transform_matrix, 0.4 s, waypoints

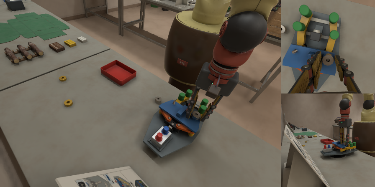R 539 211 116, 0 1 -100, -17 98 1, 35. Base. Camera 927 226 504, -60 -39 -70, -61 79 8
matrix: -0.985 -0.175 0.002 0.539 -0.175 0.985 0.005 0.211 -0.003 0.005 -1.000 0.116; gripper: 0.035
base: 0.000 0.000 0.000

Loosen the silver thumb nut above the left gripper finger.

matrix: -0.951 0.311 0.002 0.539 0.311 0.951 0.003 0.212 -0.001 0.003 -1.000 0.116
